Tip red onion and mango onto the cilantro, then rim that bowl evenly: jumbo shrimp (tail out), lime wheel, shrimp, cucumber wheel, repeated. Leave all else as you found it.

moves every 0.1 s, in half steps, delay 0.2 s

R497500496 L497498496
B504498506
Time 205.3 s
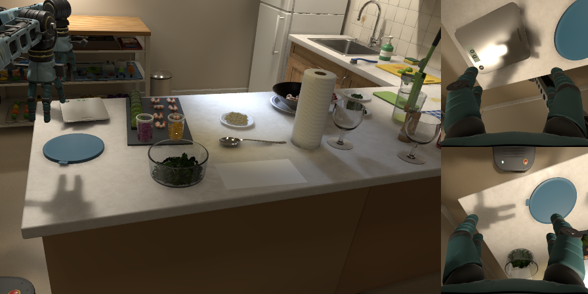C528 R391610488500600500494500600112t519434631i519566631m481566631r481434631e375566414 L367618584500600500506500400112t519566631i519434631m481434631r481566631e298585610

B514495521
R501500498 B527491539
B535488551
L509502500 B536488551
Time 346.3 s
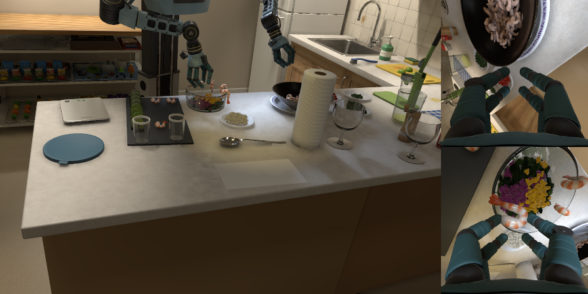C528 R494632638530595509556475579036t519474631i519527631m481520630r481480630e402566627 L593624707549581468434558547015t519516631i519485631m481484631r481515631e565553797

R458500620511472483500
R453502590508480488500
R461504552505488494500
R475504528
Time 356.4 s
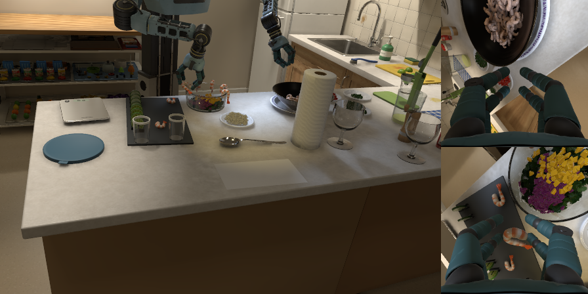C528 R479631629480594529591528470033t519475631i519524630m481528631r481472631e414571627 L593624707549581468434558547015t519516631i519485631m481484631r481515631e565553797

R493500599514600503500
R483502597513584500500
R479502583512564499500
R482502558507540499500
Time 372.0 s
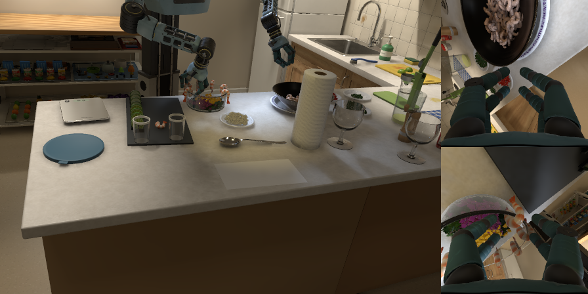C528 R481642639476588540412462531054t519465631i519535632m481535631r481466631e420572627 L593624707549581468434558547015t519516631i519485631m481484631r481515631e565553797

R491458451488514496500e478468487
R474462418479528494500
R450478388470538492500
R434492371468540493500
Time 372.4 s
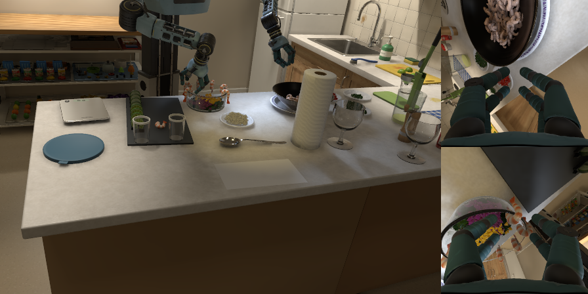C528 R480636633480591537414466538054t518465631i519535632m481535631r481465631e417568625 L593624707549581468434558547015t519516631i519485631m481484631r481515631e565553797

R424504364467540495500
R423512363468540497500
R422518365468540497500
R424524366467538499500
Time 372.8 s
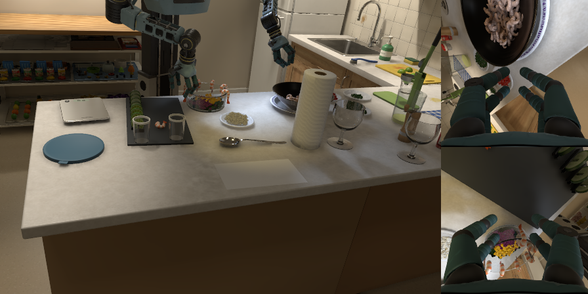C528 R469636610491597523425478562054t518465631i519535632m481535631r481465631e405563625 L593624707549581468434558547015t519516631i519485631m481484631r481515631e565553797

R423532368465540503500
R426540374466540505500
R439546398469536505500
R457546429475530505500e511508501
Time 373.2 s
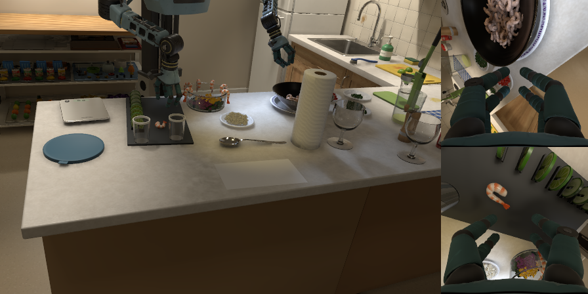C528 R457641587493600507442491581054t519465631i519535632m481535631r481465631e401562626 L593624707549581468434558547015t519516631i519485631m481484631r481515631e565553797

R475536461482520505500
R489522481487512503500
hold
hold
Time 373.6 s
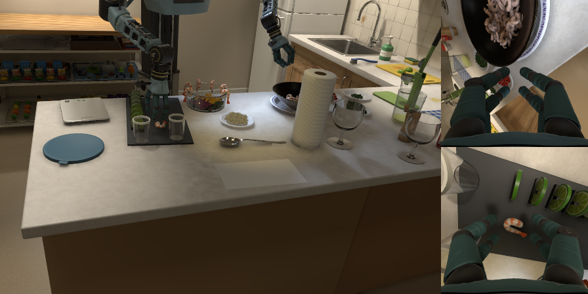C528 R451647577491600497454499589054t518465631i519535632m481535631r481465631e402563626 L593624707549581468434558547015t519516631i519485631m481484631r481515631e565553797

hold
hold
hold
hold
hold
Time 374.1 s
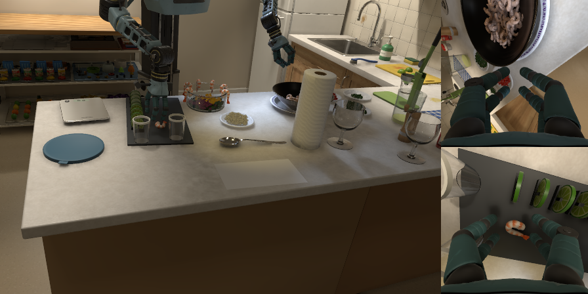C528 R451648577491599495455500589054t518465631i519535632m481535631r481465631e402563626 L593624707549581468434558547015t519516631i519485631m481484631r481515631e565553797

hold
R502516505500498500500
R504534504
R504548504501498503500
R501550503
R501544503500498500500
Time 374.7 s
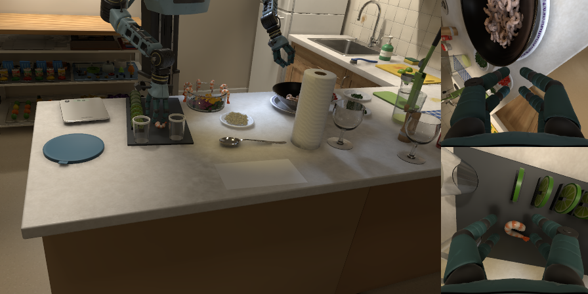C528 R451652577491599495454500589054t518465631i519535632m481535631r481465631e404565626 L593624707549581468434558547015t519516631i519485631m481484631r481515631e565553797

R499532502
R499516502
hold
R498502504
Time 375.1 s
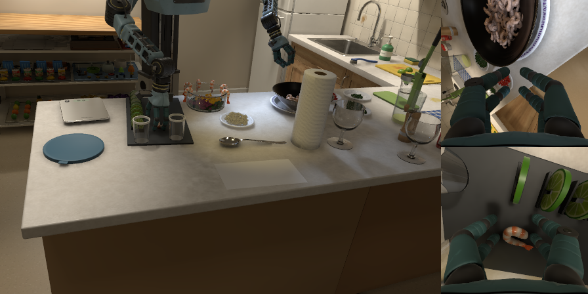C528 R452658577491599496453500588054t518465631i519535632m481535631r481466631e407568626 L593624707549581468434558547015t519516631i519485631m481484631r481515631e565553797

hold
hold
Rt500512500i500488500m500488501r500512501
R499500502
Rt500510500i500489499m500488500r500512500
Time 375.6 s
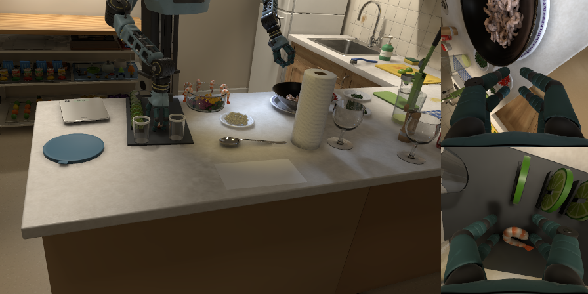C528 R452658577491600495453500588049t518468631i519533632m481534631r481466631e407568627 L593624707549581468434558547015t519516631i519485631m481484631r481515631e565553797

Rm500494499r500506499
Rt500502499i500496498m500495498
Rt500502499i500496499m500493498r500507498
hold
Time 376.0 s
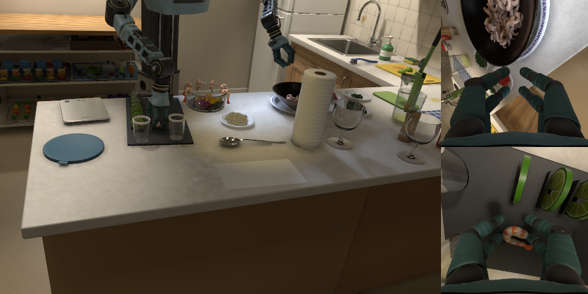C528 R452658577491600495453500588029t518477631i519523631m481528631r481472631e407568626 L593624707549581468434558547015t519516631i519485631m481484631r481515631e565553797

Rm500494499r500506499
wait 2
R496490504499500502500
R497476505499502502500
R502450510496510503500
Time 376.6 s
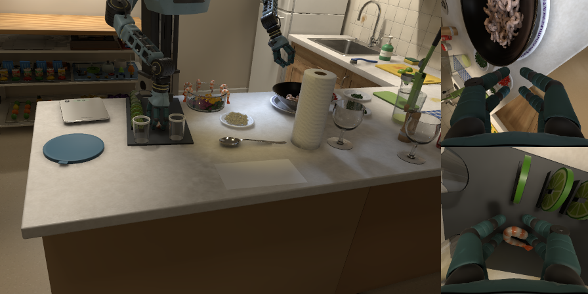C528 R452658577491599495453500588025t518479630i519520630m481527631r481472631e407568626 L593624707549581468434558547015t519516631i519485631m481484631r481515631e565553797

R509430518492526503500
R530414544487550505500
R552412570480574508500
R573420596479588512500
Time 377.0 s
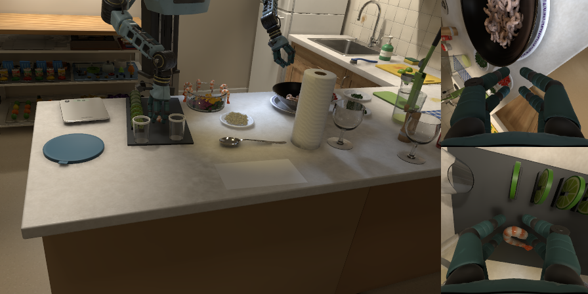C528 R453649580489599493465503593024t518479630i519520630m481527631r481473631e402564626 L593624707549581468434558547015t519516631i519485631m481484631r481515631e565553797

R586432610477594515500
R592448617479596519500e587518492
R595456619482596522500
R594466620485596526500
